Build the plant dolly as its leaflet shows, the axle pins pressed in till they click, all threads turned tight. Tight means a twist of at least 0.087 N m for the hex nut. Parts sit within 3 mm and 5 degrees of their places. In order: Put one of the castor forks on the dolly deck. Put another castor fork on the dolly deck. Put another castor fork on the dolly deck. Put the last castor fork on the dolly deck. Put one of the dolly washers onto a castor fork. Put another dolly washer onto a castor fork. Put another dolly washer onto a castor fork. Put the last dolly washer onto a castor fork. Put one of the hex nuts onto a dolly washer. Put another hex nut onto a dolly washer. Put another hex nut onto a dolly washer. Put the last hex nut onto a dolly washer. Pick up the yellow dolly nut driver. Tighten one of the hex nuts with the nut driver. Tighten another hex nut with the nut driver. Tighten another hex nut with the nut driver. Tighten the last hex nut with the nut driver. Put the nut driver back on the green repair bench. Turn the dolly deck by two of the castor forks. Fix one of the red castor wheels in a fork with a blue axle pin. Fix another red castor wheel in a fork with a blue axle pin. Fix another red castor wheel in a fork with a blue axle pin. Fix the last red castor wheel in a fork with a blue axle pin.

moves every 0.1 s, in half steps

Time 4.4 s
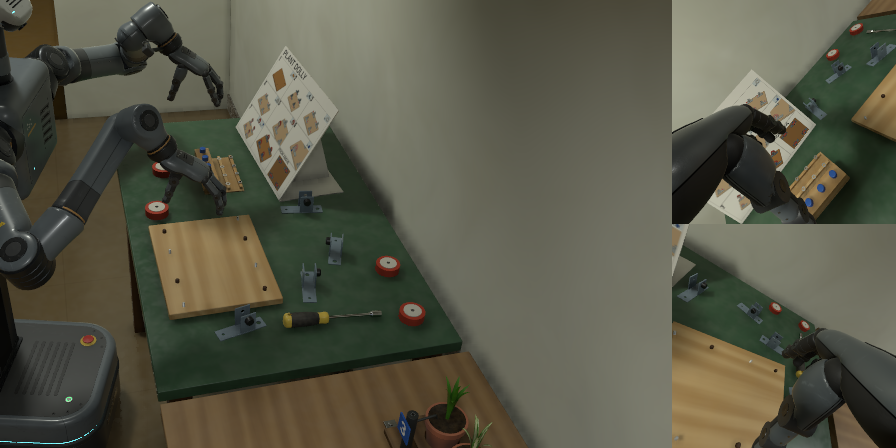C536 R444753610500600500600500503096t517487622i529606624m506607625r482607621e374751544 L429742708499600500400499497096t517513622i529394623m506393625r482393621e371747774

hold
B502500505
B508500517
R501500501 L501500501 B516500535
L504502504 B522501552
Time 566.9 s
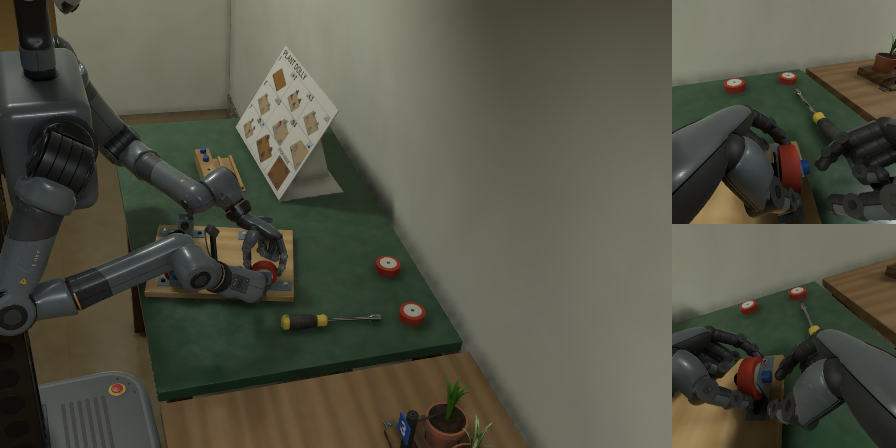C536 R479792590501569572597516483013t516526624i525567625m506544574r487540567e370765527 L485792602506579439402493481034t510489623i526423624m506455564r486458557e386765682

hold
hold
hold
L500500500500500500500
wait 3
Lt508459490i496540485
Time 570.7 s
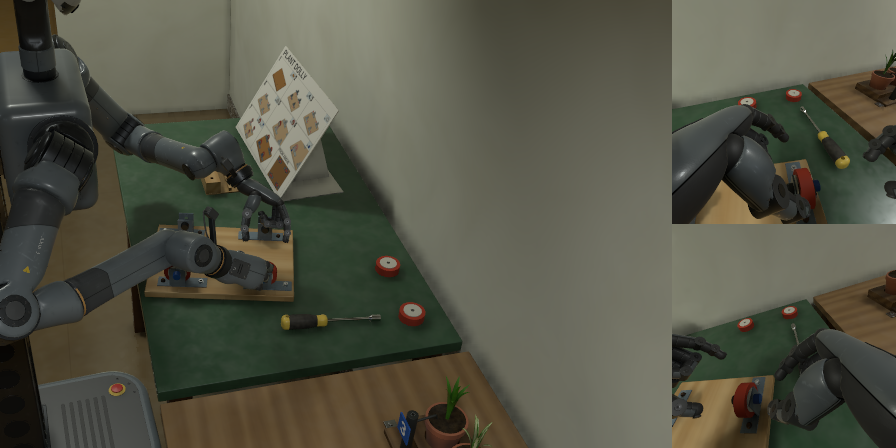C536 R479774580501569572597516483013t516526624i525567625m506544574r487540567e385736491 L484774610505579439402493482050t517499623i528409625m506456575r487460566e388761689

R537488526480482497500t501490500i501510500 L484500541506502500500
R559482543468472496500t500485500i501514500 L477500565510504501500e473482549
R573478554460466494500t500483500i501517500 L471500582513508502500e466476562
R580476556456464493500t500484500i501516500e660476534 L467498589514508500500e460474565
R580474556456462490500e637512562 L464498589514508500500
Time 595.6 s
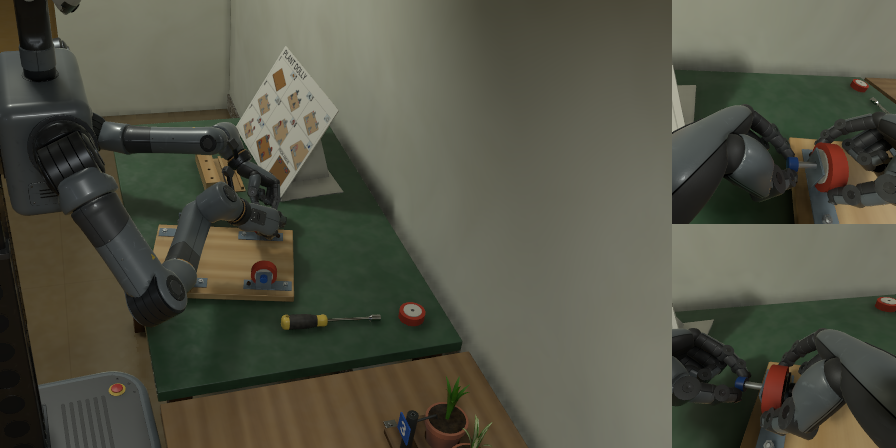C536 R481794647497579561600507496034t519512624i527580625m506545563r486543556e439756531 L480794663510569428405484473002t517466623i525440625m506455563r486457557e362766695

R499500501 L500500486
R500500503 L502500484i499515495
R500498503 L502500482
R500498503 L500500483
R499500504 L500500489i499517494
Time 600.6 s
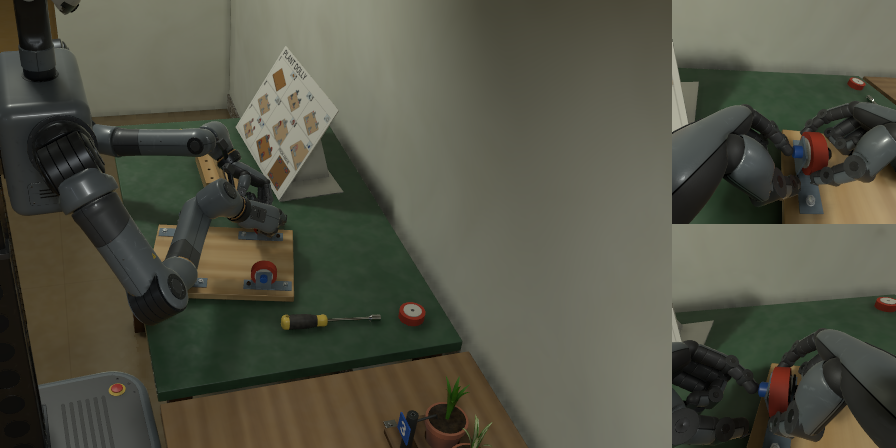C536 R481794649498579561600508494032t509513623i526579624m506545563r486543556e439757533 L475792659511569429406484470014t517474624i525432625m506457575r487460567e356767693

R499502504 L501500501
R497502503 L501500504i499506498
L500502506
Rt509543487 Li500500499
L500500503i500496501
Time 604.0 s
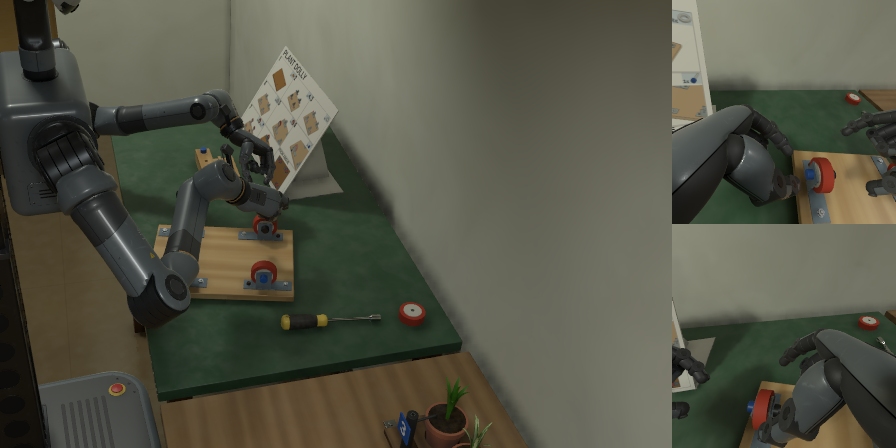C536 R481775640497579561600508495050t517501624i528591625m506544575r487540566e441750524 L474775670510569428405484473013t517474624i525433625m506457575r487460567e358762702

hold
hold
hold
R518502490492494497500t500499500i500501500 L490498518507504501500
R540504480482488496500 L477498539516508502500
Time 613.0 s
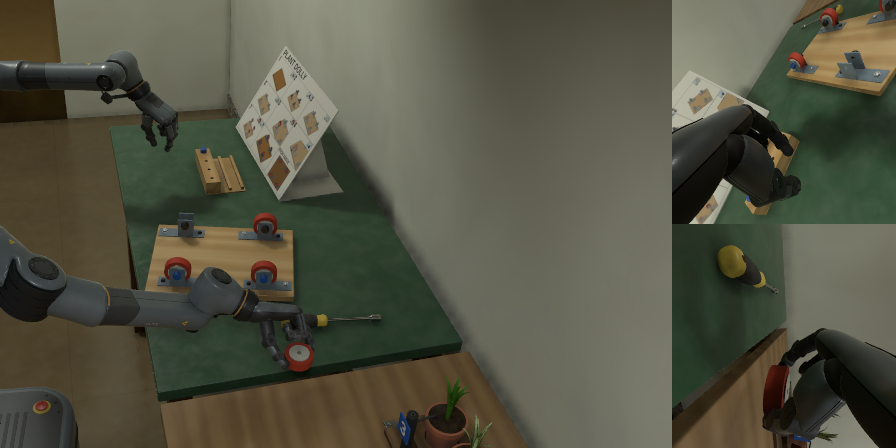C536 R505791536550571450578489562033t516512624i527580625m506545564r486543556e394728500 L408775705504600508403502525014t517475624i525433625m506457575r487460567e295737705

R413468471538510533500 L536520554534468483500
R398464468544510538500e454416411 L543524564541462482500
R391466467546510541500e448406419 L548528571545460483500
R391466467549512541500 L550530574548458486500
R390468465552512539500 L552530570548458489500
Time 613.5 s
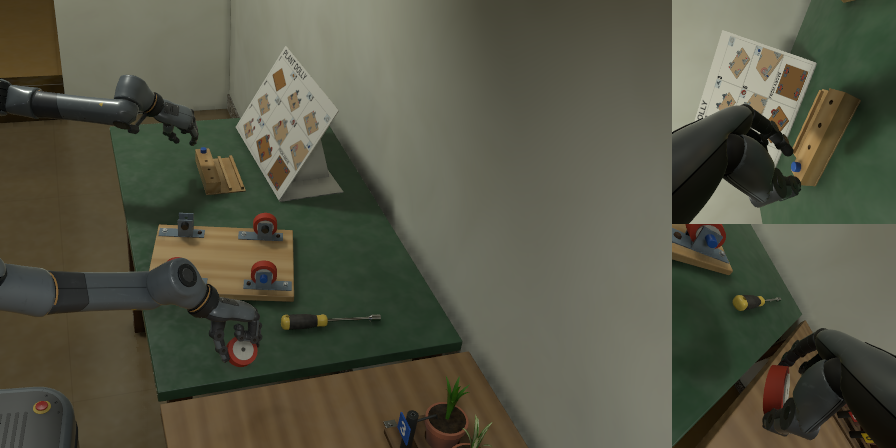C536 R476783528517597483587494549034t516512624i527580625m506545564r486543556e380707477 L421782724506588547401512492014t517475624i525433625m506457575r487460567e303748699

R391468464552512536500 L549526561545464492500
R394470464549510533500 L541522553540470495500
R408474470545510529500 L529516538528478497500
R425478475538508524500 L518510524518486499500
R435482480534506520500 L511508517513490499500
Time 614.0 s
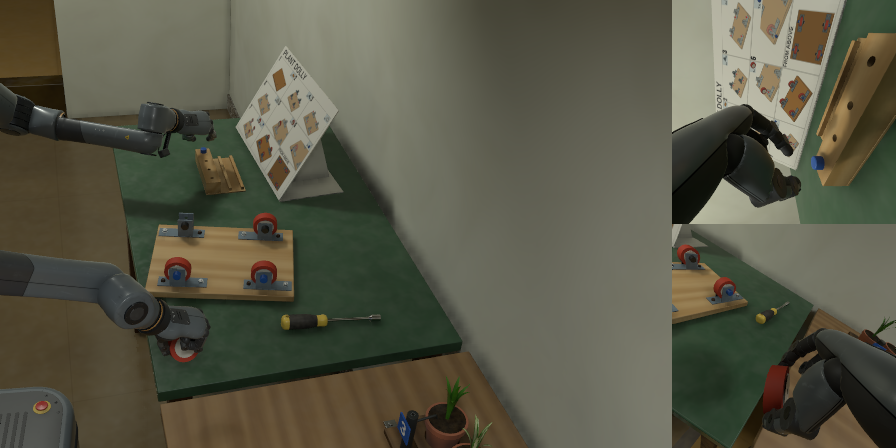C536 R450776521492597523592498540033t516512624i527580625m506545564r486543556e362687468 L429786736496572569405519475014t517475624i525433625m506457575r487460567e318756692

R445484484527506516500 L507504510
R459488487520504511500 L503500503
R479494493510502507500
R496496499
R501498501501500501500
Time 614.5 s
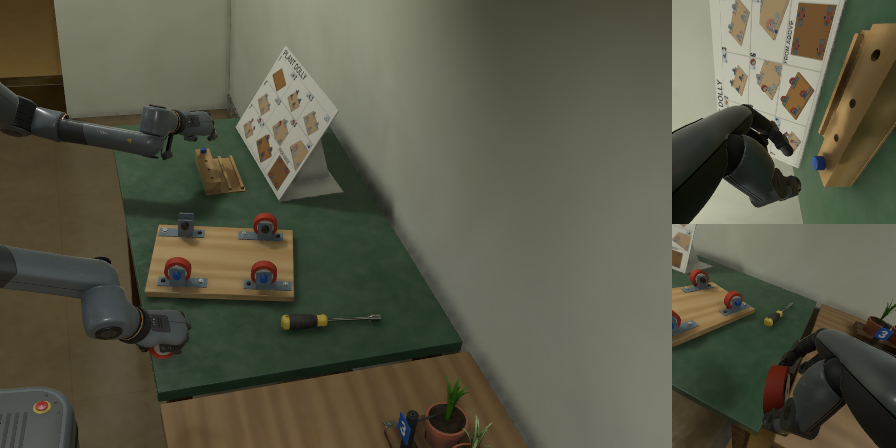C536 R443774519486593534593500537033t516512624i527580625m506545564r486543556e357682467 L429786736495571570406520474014t517475624i525433625m506457575r487460567e320756691

hold
hold
L501518499
L506536497
L506540497
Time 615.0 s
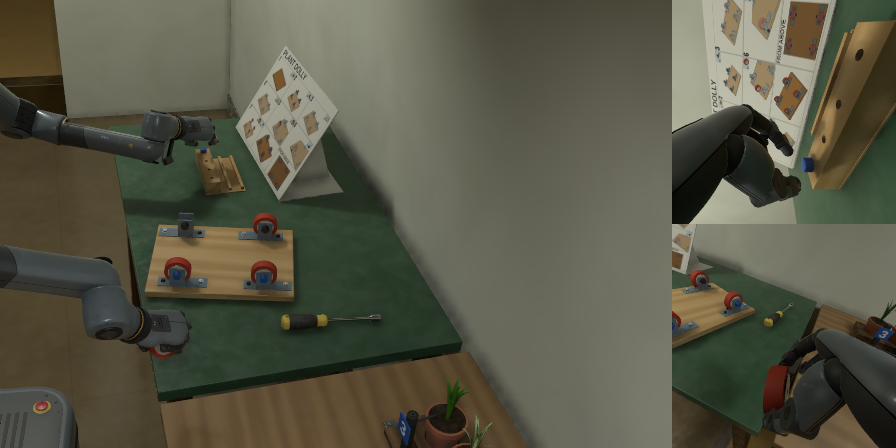C536 R443774519486593535593500537033t516512624i527580625m506545564r486543556e357682468 L430790736495571570406520473014t517475624i525433625m506457575r487460567e320757690

L503534500
L500522500
hold
hold
hold
L499500504t500496500i499504500
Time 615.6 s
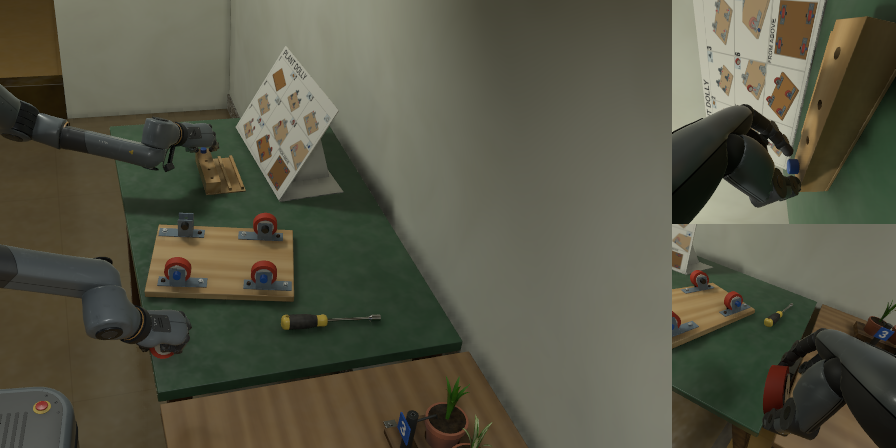C536 R443774519486593535593500537033t516512624i527580625m506545564r486543556e357682467 L430795736495571570406520474014t517475624i525433625m506457575r487460567e321758689

L500500506t500494500i499506500
Li499506500
Lt500500499i499507500
Lt500501500i499507500
Lt501497499i500504498
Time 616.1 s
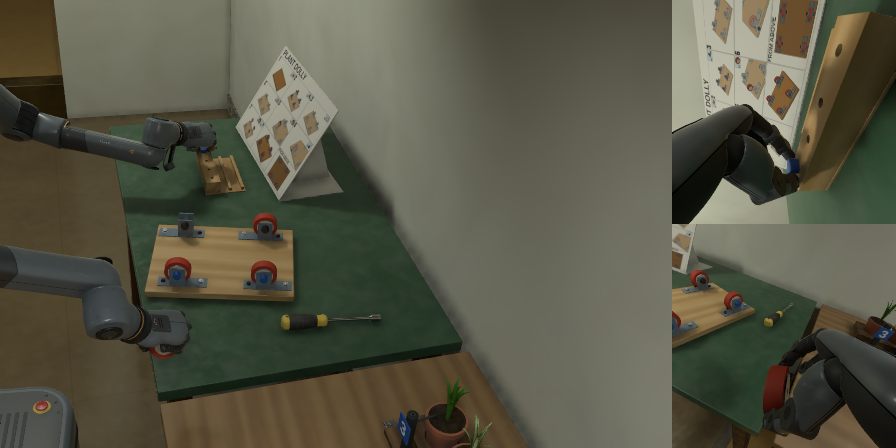C536 R443774519486593535593500537033t516512624i527580625m506545564r486543556e357682467 L431795737495571570406520474007t516472623i525441626m506457575r487460567e321758689

Lt501489498i499509496m500500498r500500498
Lt502483495i499513494m500500497r500500497
L499496501t502482495i499515494m500500497r500500497
L499482501i499516493m500500497r500500497
L500464500m500500497r500500497
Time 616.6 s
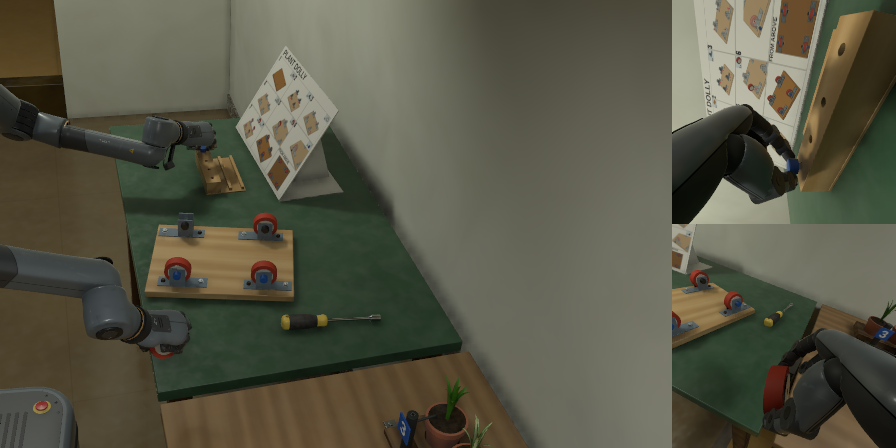C536 R443774519486593535593500537033t516512624i527580625m506545564r486543556e357682467 L431794737495571570406520474003t515468623i524442625m506456571r487460563e321758689

L499452499m500500497r500500497
L499448499m500500497r500500497
L500454500t505486496i499513495m500500497
L500462500t505491498i499507498m500500497r500499497
L500478500t505493498i500506498m500500497
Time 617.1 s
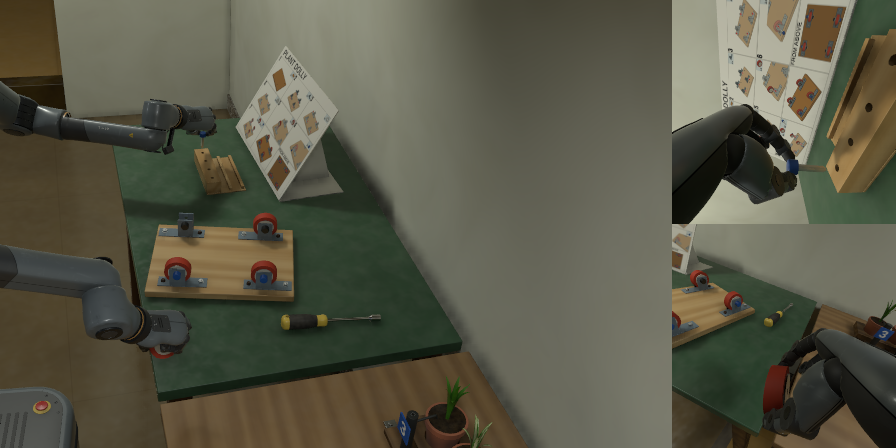C536 R443774519486593535593500537033t516512624i527580625m506545564r486543556e357682467 L430782737495571570406520474003t515469623i524442625m506456566r487459559e321756692

L500492500m500499498
Lt503493498m500499498r500499499
Lr500498499
R500500503 L500500497
R498496518501502501500 L500498480487500498500
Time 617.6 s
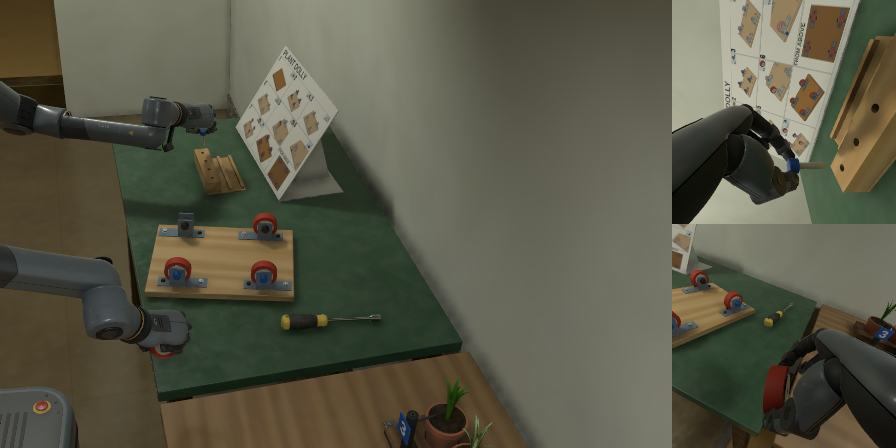C536 R443774520486593535593500537033t516512624i527580625m506545564r486543556e357682468 L430781737495571570406520474005t517469623i525441625m506455563r486457556e321755692

R495494538501504501500 L500496460472500497500
R494490562503508503500 L499496436453500495500e500506494
R492486583506510503500 L499496417441502494500
R491482599507510501500 L501496407434502492500t501491498i499509497
R489482606506512503500 L501498404429502494500t501488497i499512496
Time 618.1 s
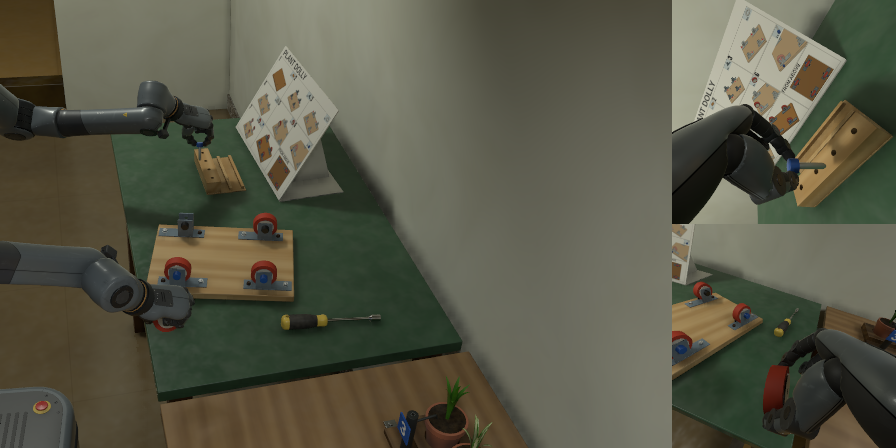C536 R442771538486591539595501531033t516512624i527580625m506545564r486543556e359685468 L431780717500594533406511468004t517469623i525441625m506455563r486457556e321758689

R491484607507514504500 L501498401427502494500t502486496i499513495
R492486609508514503500 L502502400427502494500t503485496i499515494
R491490610508512503500e545552512 L501518404427502494500t504484495i499516493
R491494610508512503500e552560519 L501536409425502492500
R492496612507514501500e558570530 L501550418429502494500
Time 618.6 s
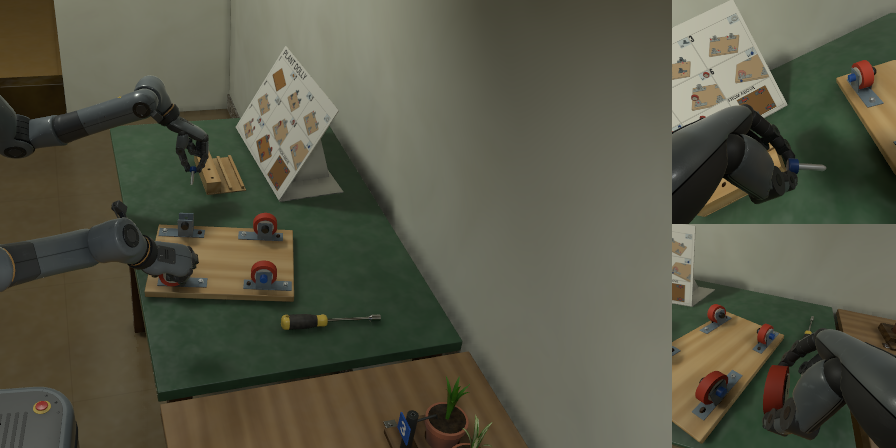C536 R439768568488588546598503520033t516512624i527580625m506545564r486543556e370698471 L431784688506594466405494468003t516468623i524442625m506455563r486457556e322765678

R492498612507514501500 L501556426436502495500
R489500612508512503500 L500546443451502495500t504486496i499514495
R491500610508512503500 L502532462466500497500t504487496i499512495
R489502609507512501500 L500516480482500498500t504489497i499511496
R488508610507512501500e552568581 L500506494t503493499i499507498
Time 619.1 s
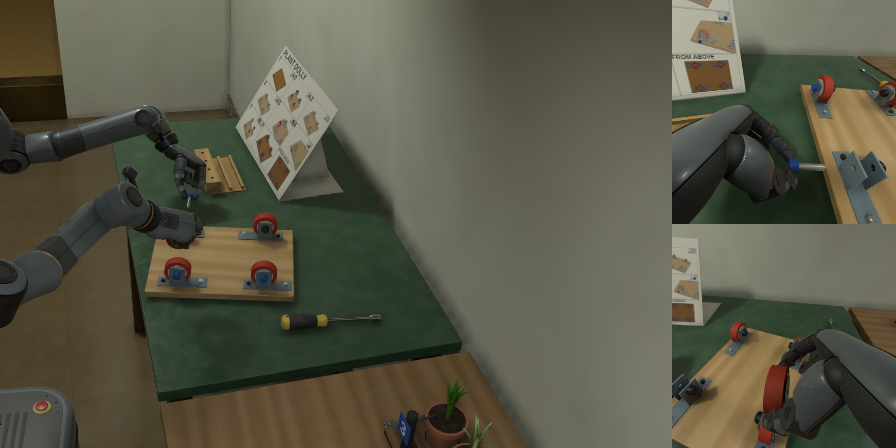C536 R437768598492585553600505508033t516512624i527580625m506545564r486543556e386719485 L431793673508572431405485474004t516468623i525441625m506455563r486457556e321769670

R488516610507512501500e545566588
R489520609507512501500e536564594
R488528607508512503500e526560598 Lt502493498i499508497
R489530606510512501500e519552599
R489528598508512500500
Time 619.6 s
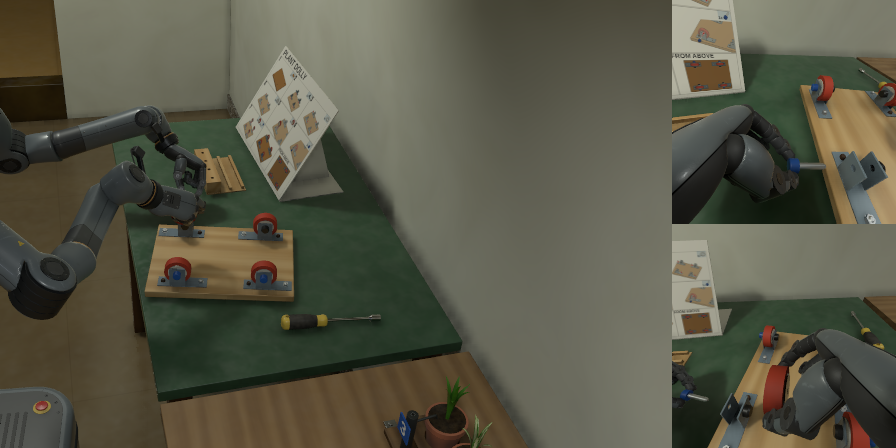C536 R434774628496580559600507497033t516512624i527580625m506545564r486543556e396735511 L431793673508572431405485474004t517469623i525441625m506455563r486457556e321769670

R489526586506510500500
R492520566504508501500
R495512544504506501500
R498506521
hold
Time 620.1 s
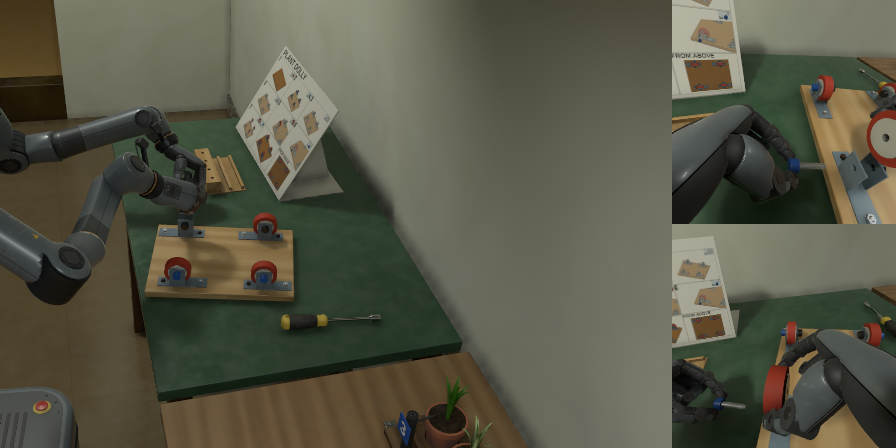C536 R433779644500578562599508491033t516512624i527580625m506545564r486543556e395742527 L431793673508572431405485474004t517469623i525441625m506455563r486457556e321769670

hold
Rt509544486
hold
R496510501499496499500e501496499 L499502493496500499500
R493522501499494499500e501498499 L499506484493500499500
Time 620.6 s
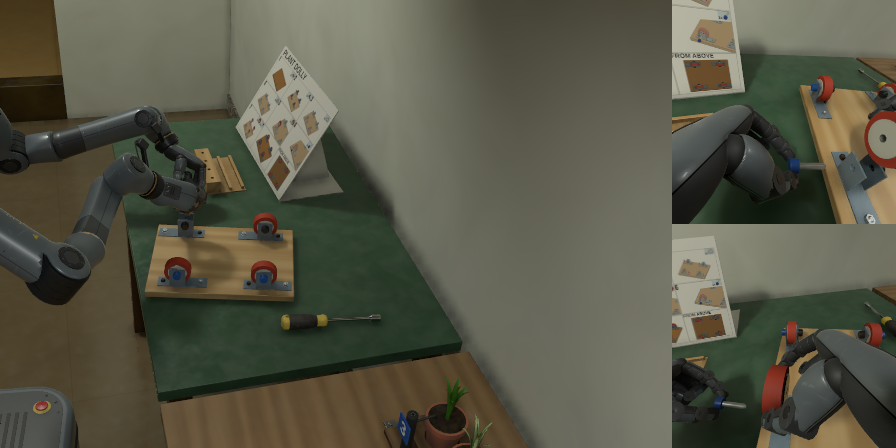C536 R433779644500578562599508491034t518512624i527580625m506545564r486543556e395742527 L431793673508572431405485474004t517469623i525441625m506455563r486457556e321769669

R494526500 L499508479492502500500
R497524500499498501500 L500506480492502500500
R497516500 L500504489
hold
hold
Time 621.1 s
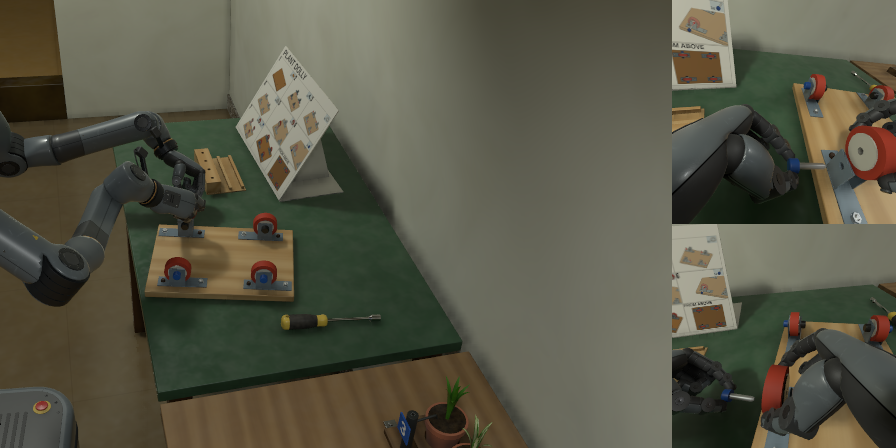C536 R432785644498579561600508494034t518512624i527580625m506545564r486543556e395743527 L431795669508568427404484475004t517469623i525441625m506455563r486457556e320770668

L500498500
R500500500 L500498497
R501510499500496500500 L502498487
R501522499499494499500 L502498476
R501528499499496499500t505544486 L502498479
R501538499
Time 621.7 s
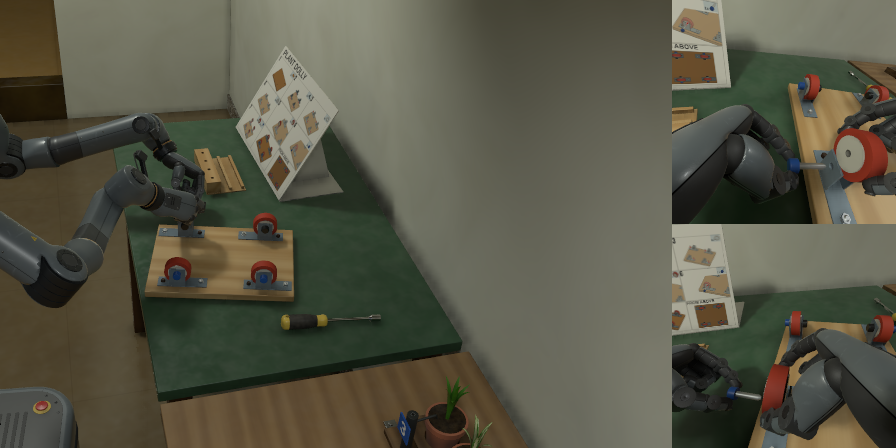C536 R432786644497579561600506497034t519512624i527580625m506545564r486543556e394744526 L431794665508568427404484475004t517469623i525441625m506455563r486457556e320771666

R500546503
R501546504t502544487i496457484
R501520501
hold
R499498496t508544487
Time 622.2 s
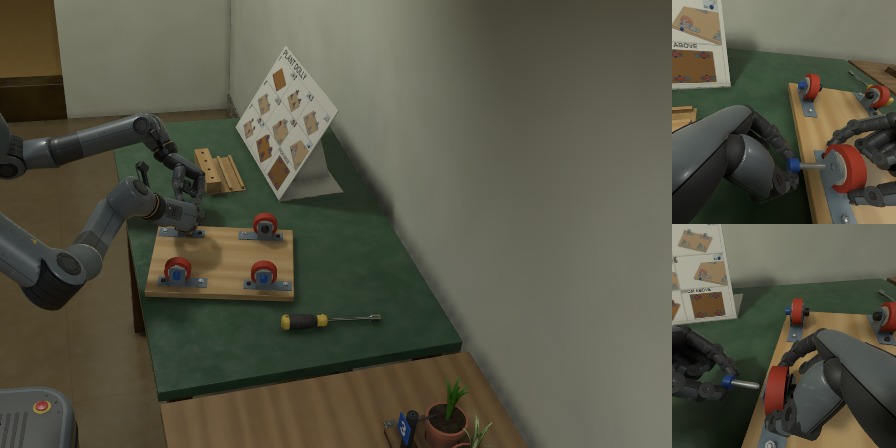C536 R432794645496579561600507497033t514513623i527580625m506545564r486543556e392747528 L431794665508568427404484475004t517469623i525441625m506455563r486457556e320771666

hold
hold
Rt509544487 L500500494
L501500490
L501500490
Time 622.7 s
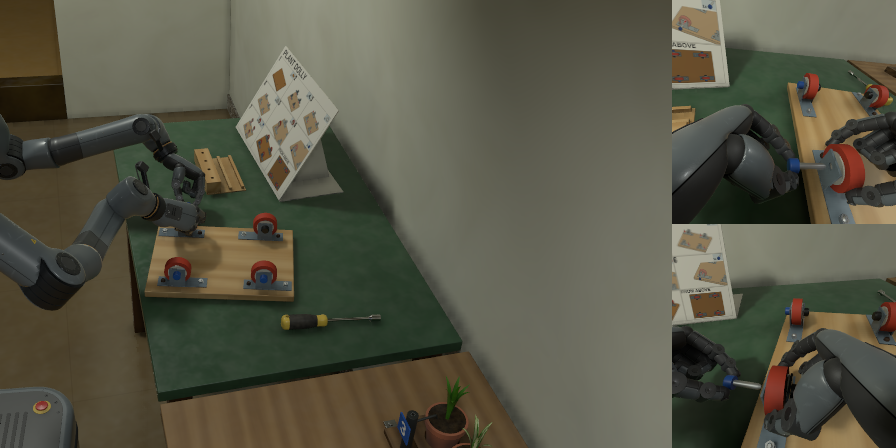C536 R432794645496579561600507497033t515512623i527580625m506545564r486543556e392747528 L432795665508568427404484475004t517469623i525441625m506455563r486457556e320771666

L501500490
L500500492
Rt509544486i496456483 L499498493
L500498494
L501498493
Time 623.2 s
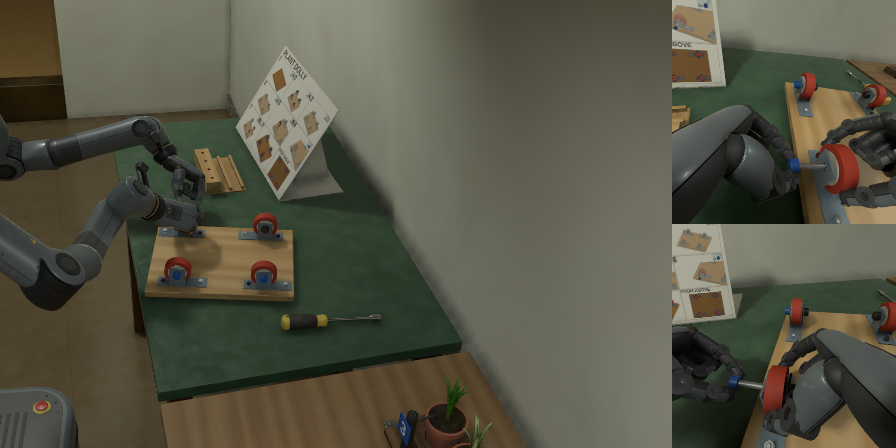C536 R432794644496579561600507497034t516512624i527580625m506545564r486543556e392747527 L432795663508568427404484475004t517469623i525441625m506455563r486457556e320771665

L501500493
L499500493
L499498493
L500498494
hold
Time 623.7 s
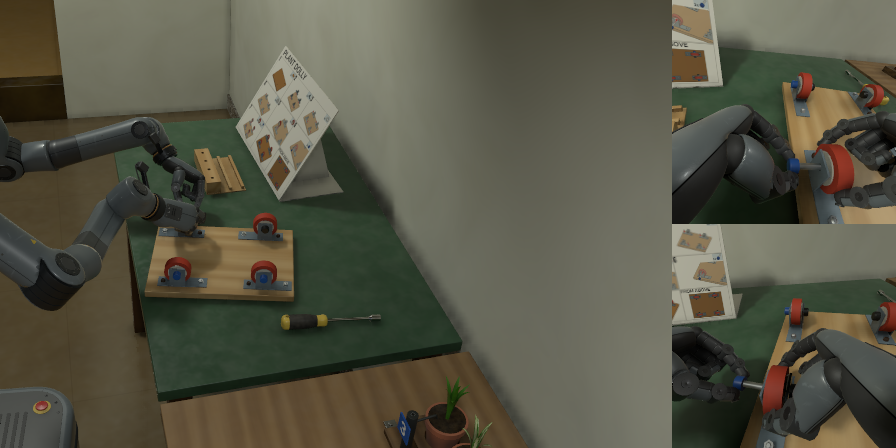C536 R432794644496579561600507497034t517512624i527580625m506545564r486543556e392747527 L432794661508568427404484475004t517469623i525441625m506455563r486457556e320771664

hold
hold
Rt509545486 L500500494
L500500489
L500500489
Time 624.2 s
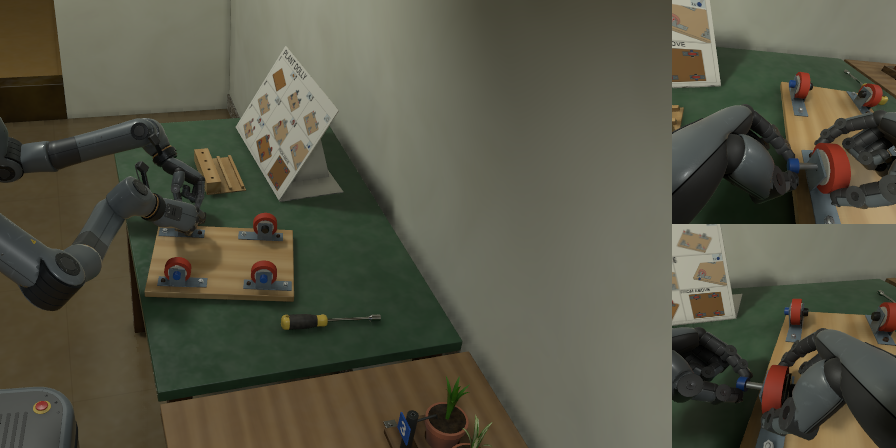C536 R432794644496579561600507497034t518512624i527580625m506545564r486543556e392747527 L432795660508568427404484475004t516469623i525441625m506455563r486457556e320772664

L500500492
Lt501491498
Lt502490497i499509497
Lt502488496i499511496
Lt503487496i499513495
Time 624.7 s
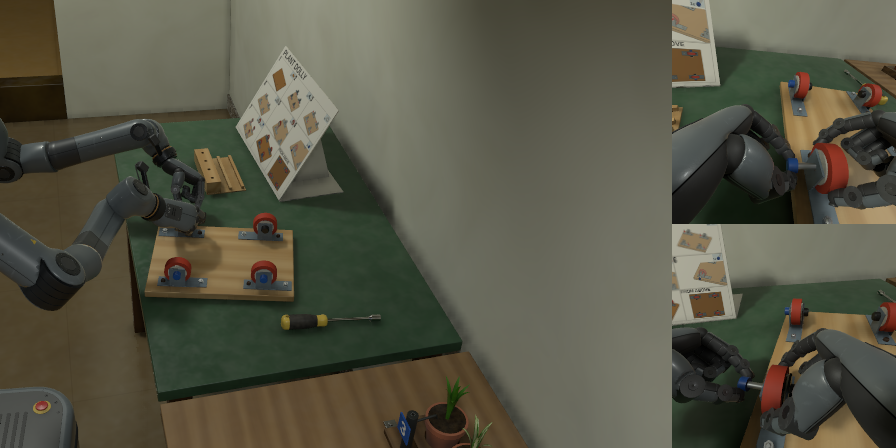C536 R432794644496579561600507497034t519512624i527580625m506545564r486543556e392747527 L432795659508568427404484475003t515468623i525441625m506455563r486457556e319772663

Lt502490497i499511496
Lt501497499i500504499
Lt500501500i500499500
L499498499t500501500i500498500
Lt500502500i500498500
L500500500t500503500i500498500
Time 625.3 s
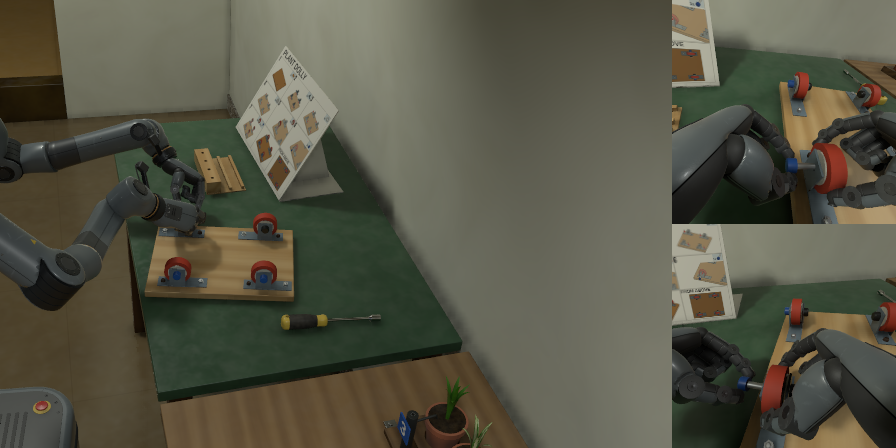C536 R432794644496579561600507497034t519512624i527580625m506545564r486543556e392747527 L432794659508568427404484475006t515470623i525438625m506455563r486457556e319772663

Lt501506500i501494500m500500502r500501502
L500500508t501504501m500500506r500501505
L498500518t501502501m500502507r500501505
L498500524i500499500m500501507r500501505
L496500521t501500500m500500505r500501505
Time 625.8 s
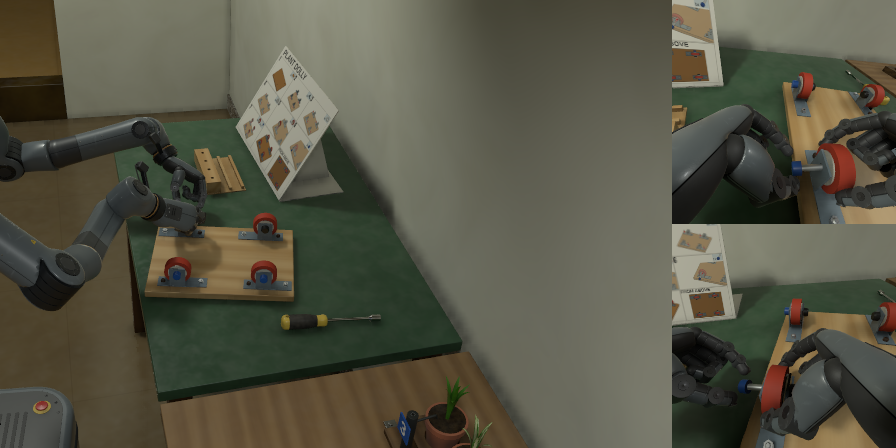C536 R432794644496579561600507497034t519512624i527580625m506545564r486543556e392747527 L432795662508568427404484475013t516475624i525433625m506457571r487458562e320771665

L487498513m500499504r500501504
L477498503r500501503
L473498496
L475498494
L484500498
